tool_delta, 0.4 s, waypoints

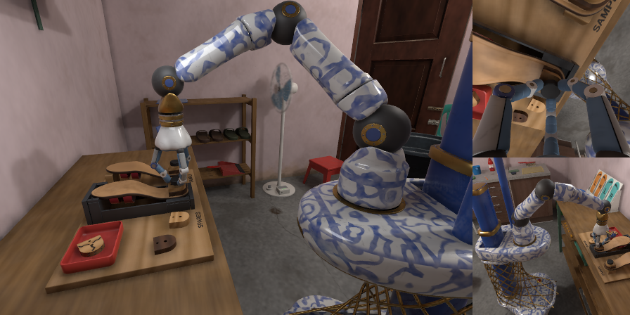R -165 285 602, -1 100 0, 99 1 12, 28, tips 0 -23 145, 18 10 145, -19 11 145. Base. Camera 375, 0 35 94, 100 1 0

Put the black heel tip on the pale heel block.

R499500503500500501485t500509497i489494495m512493494
